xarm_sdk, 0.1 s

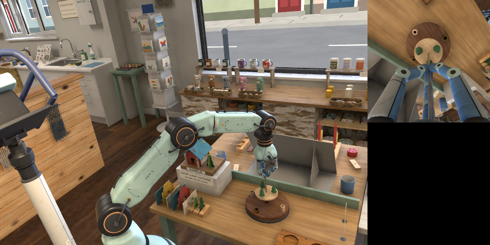R -386 -536 191, 0 0 -100, 98 18 0, 0, tips 0 -7 146, 7 4 146, -8 4 146. Base. Camera -784 503 987, 55 -72 -42, -83 -55 -14
arm.set_servo_cartesian([-386.4, -536.2, 191.0, 179.9, -0.1, 100.4])
arm.set_gripper_position(2)
arm.move_thumb(0.0, -6.9, 145.6)
arm.move_index(7.2, 4.3, 146.4)
arm.move_middle(-8.0, 4.5, 145.9)
base.move(0.0, 0.0, 0.0)

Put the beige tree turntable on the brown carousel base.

arm.set_servo_cartesian([-387.3, -537.4, 186.4, 179.9, -0.1, 100.4])
arm.set_gripper_position(3)
arm.move_thumb(-2.0, 2.2, 140.3)
arm.move_index(-9.0, -1.9, 137.1)
arm.move_middle(8.1, -4.3, 135.0)
